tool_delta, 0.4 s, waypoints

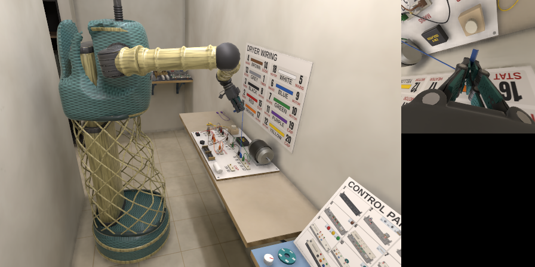R 268 560 1492, 51 84 -20, 37 0 93, 4. Base. Camera 1589, 2 45 90, 100 -3 0

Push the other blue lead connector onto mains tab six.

R518570413515519528499 B500500500
